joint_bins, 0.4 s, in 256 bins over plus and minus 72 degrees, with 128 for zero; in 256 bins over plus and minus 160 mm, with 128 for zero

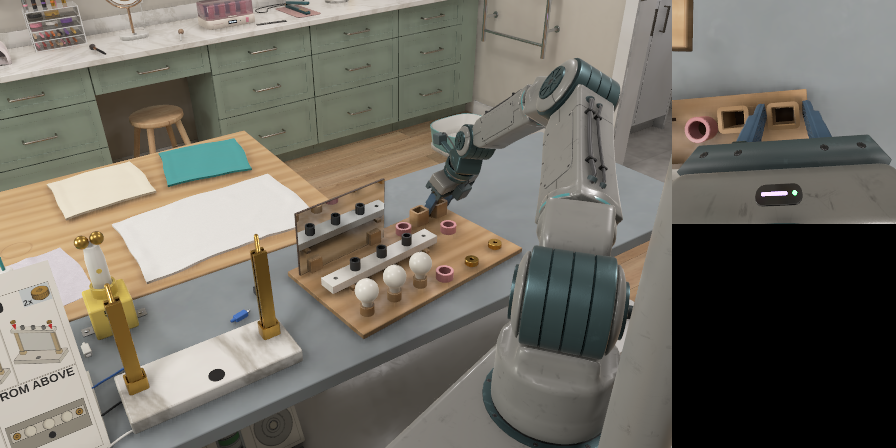R joints 66 68 35 72 -26 26 -27, 592 -482 37, 47 -7 -88, -16 -99 0, 48. Torso joints 601. Camera -159 560 759, 62 -59 -51, -71 -70 -5

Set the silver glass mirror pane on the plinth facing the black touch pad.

130 124 128 132 129 127 129 123 128
